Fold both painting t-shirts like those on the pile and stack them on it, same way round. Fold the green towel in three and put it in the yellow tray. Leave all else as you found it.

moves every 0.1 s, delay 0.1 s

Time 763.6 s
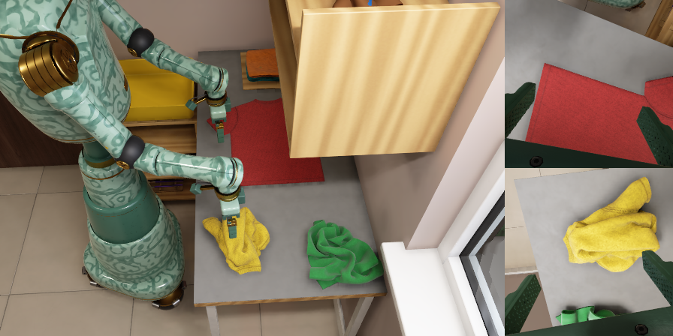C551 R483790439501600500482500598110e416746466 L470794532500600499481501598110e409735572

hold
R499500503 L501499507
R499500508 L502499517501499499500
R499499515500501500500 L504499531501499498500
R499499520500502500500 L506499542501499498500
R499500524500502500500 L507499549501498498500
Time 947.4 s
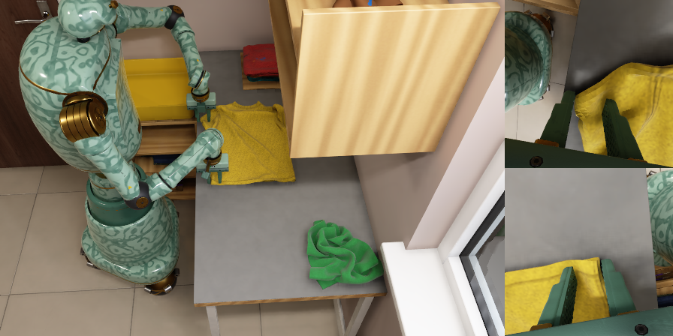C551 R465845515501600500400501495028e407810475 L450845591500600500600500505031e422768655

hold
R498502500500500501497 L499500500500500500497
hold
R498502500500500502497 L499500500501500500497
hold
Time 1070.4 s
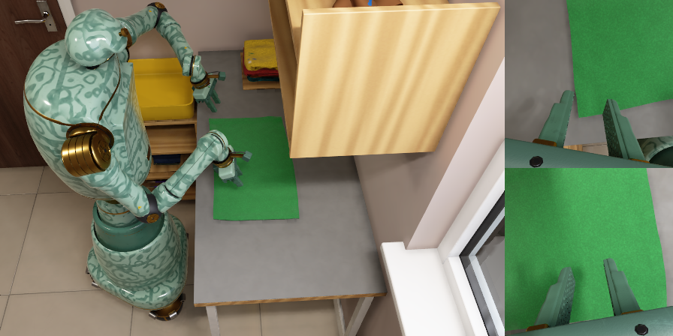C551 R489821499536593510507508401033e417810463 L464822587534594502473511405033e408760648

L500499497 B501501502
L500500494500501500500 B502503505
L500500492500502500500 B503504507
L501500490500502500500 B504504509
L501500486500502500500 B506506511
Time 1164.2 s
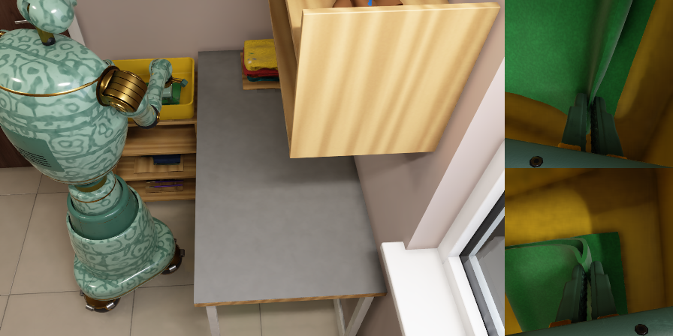C551 R410863641504598521505521402006e404804557 L352863639499598521505521402007e286779633

R500510496496500499500 L500510496496500500500
R500509497497500499500 L500509496497500500500
R500505498498500500500 L500505497
L500502499
hold
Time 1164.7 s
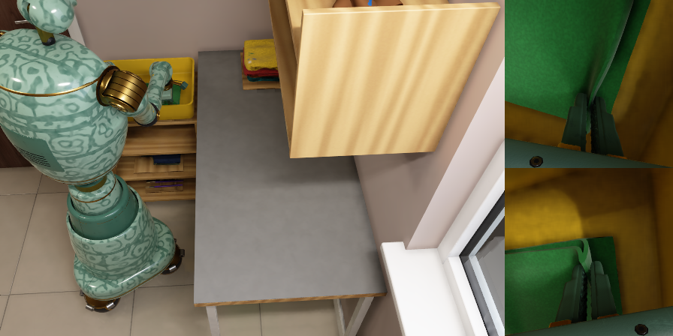C551 R410868640504599516505516401006e404803559 L352867637499599516504516401007e287781632

R500500499
R500500499500500500518 L500499499499500500517
hold
hold
hold
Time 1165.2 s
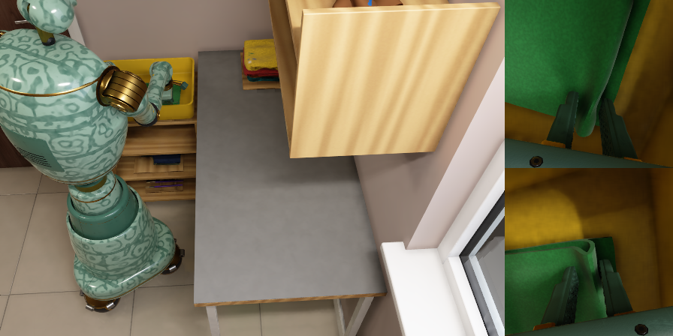C551 R410868640504599516505516401024e404803559 L352867637499599515505515401024e288781632

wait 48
R500499499
R500499496498500500500 L500500496498500500500
R501499492495500499500 L500499491495500499500
R501497490492500499500 L501497489492500499500
R500494491491500499500e508495508 L501494490491500500500
R500487495494500500500 L500488495
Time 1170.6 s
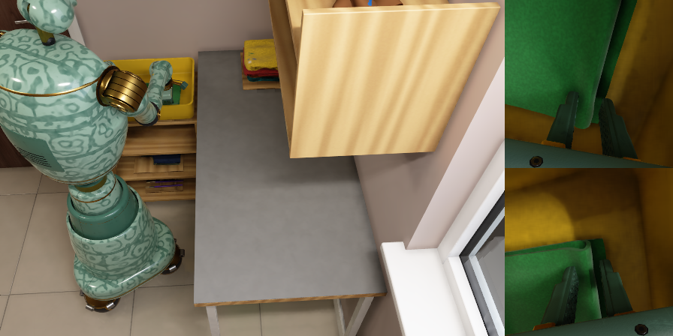C551 R411867637505599509505509401024e405802560 L352867634500600509505509400024e287781632

R500481499 L500481499498500500500
R500478501 L500478501
R500478501 L500478501
R500478502 L500478502
R500478502501500500500 L500478502501499500500
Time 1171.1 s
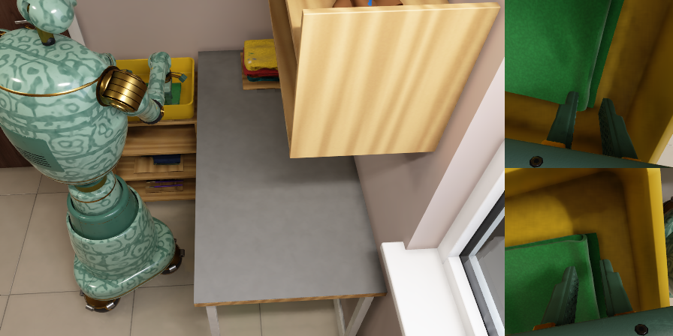C551 R411858636505600504505504400024e408801561 L352858633500600504504504400024e285776635

R500478502 L500477503502499500500
R500479502501500500500e509498502 L500478502502500500500
R500478504502500500500 L500479503
R500478504 L500479504501500501500
R500479504501500501500 L499478504502500501500
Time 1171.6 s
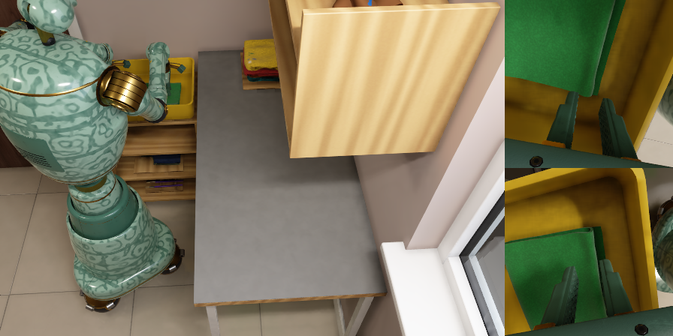C551 R411846637505600507505507400024e411801562 L352846635500600506505506400024e283770637

R500478504502500501500 L500478504502500500500
R500478504502500500500 L500478504502500500500
R499479504502500500500 L500479504
R499483503 L499483503501500500500
R500488503 L500488502501500500500
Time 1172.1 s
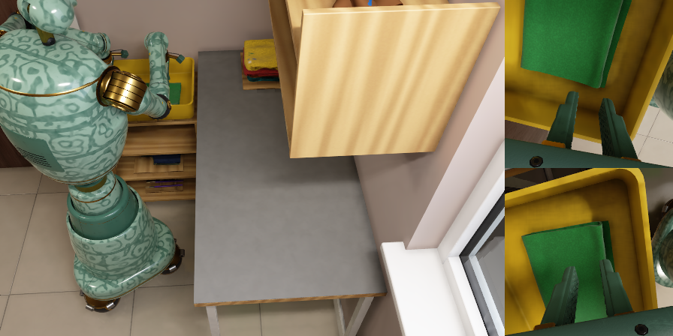C551 R410834640505599510505510401024e414799564 L352834637500600510505510401024e282763640

R500493502 L500493501
R500498500
hold
hold
R501492496501501499540e509500497 L499492497501500500540
R502484491502501499540 L497484494502500500540
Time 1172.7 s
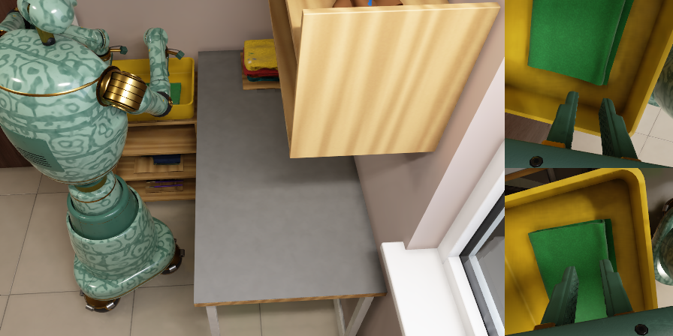C551 R410831641505599510505510401024e415797566 L352831638500599510505510401024e281761640

R503475486503500498540 L495475490503500501540
R503469483503500498540 L492469487503500501540
R503465482503501498534 L492465486503500500540
R503465481503501498500 L492464486503500500515
R503464481503500497500e542479503 L492464486503500501500
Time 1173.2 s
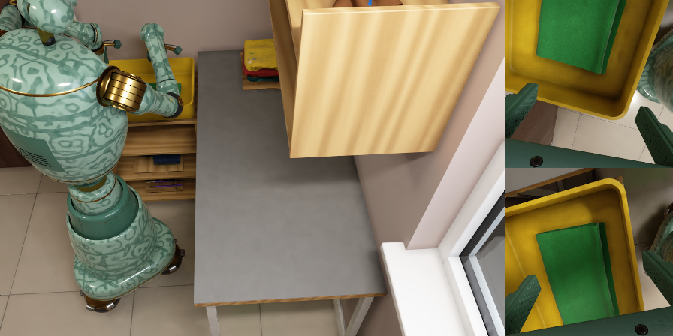C551 R412818633508598516505516401110e427796563 L349818633500599515505515401105e279753642

R503466481503500497500e544471505 L492466486503499501500
R503473484502500498500e536472504 L494473488503499501500
R502480488e525478503 L496480491502500501500
R501489494500500500500e513487502 L497489495
hold
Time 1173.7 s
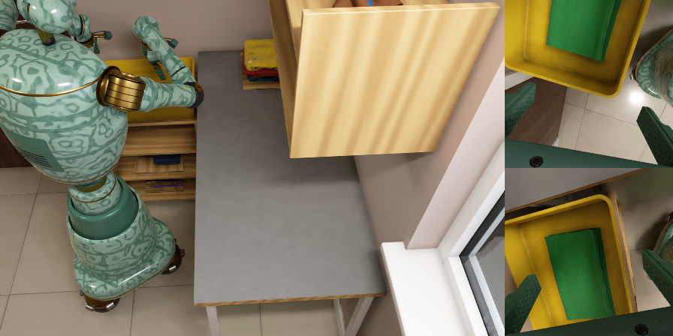C551 R413802625513597522505521402110e446784565 L345802626499598521505521402110e280742644

hold
hold
hold
hold
hold
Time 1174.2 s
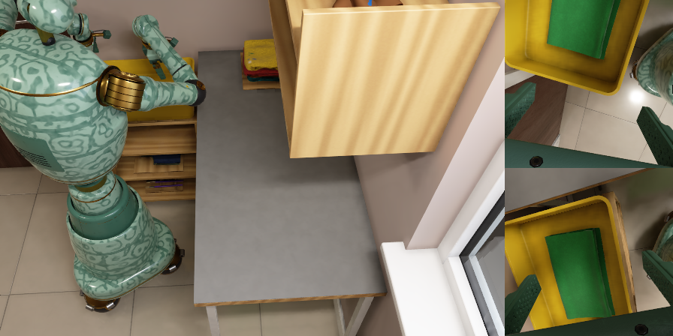C551 R413801624513597521505521402110e447783565 L345801626499598521505521402110e280741644

hold
hold
hold
hold
hold
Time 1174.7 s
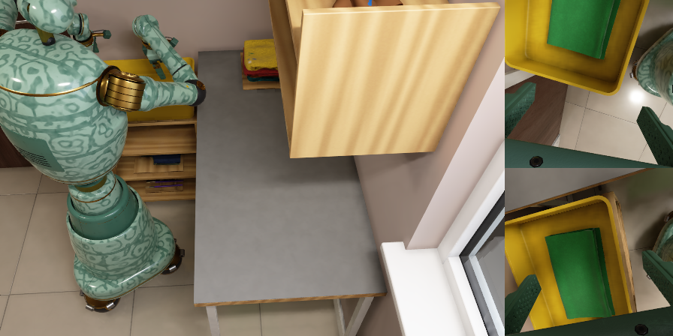C551 R413801625513597521505521402110e447783565 L345801626499598521505521402110e280741644

done
